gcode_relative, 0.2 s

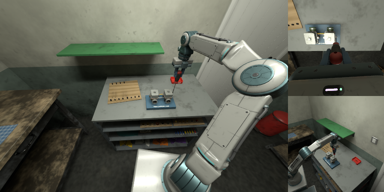R 592 2 294, 1 1 -100, 27 -96 0, 31. Camera 3 161 671, 69 9 -72, 13 -99 0

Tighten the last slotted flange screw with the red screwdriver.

G91 G1 X4.4 Y1.7 Z-1.5 A-0.2 B0.0 C0.0 S22.7
